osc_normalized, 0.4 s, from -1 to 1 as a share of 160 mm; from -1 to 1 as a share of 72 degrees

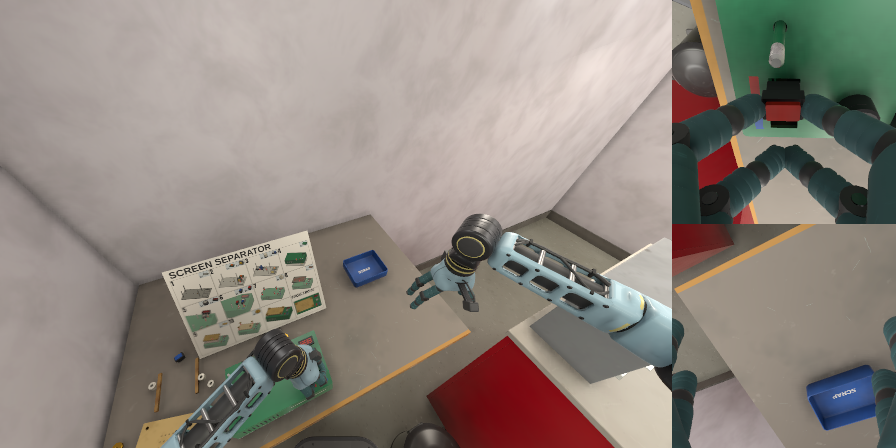R 418 -258 267, 0 0 -100, 0 100 0, 112, tips 19 -66 131, 19 66 131, -19 66 131, -19 -66 131. L 297 52 101, 9 -27 -96, 92 40 -2, 18, tips 19 16 130, 19 -18 130, -19 -4 131, -19 6 131. Base. Head 0 43. Camera 136 -1 785, 73 0 -68, 0 -100 0

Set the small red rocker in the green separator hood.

[0.000, 0.000, 0.000, 0.000, 0.000, 0.000, -1.00, 0.000, 0.000, 0.000, 0.000, 0.000, 0.000, 0.000, 0.000, 0.000, 0.000, 0.000, 0.000, 0.005, 0.001, -0.027, 0.000, 0.000, 0.000, 0.94, 0.000, 0.000, 0.000, 0.000, 0.000, 0.000, 0.000, 0.000, 0.000, 0.000, 0.000, 0.000, 0.000, 0.000, 0.000, 0.000, 0.000]
